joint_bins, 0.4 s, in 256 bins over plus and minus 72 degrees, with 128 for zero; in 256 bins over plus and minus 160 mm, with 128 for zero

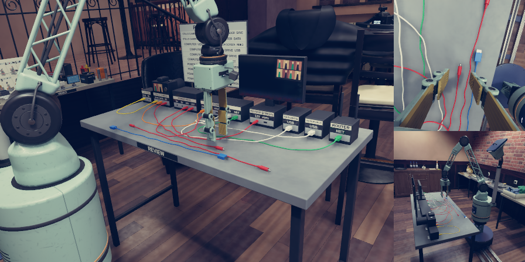R joints 24 24 131 0 25 64, 532 -222 71, 0 0 -100, -100 -2 0, 56. Torso joints 17. Base. Camera -251 -874 466, 67 65 -36, 67 -74 -8

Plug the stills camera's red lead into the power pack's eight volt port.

128 134 130 128 120 127 32 128 128 128 128
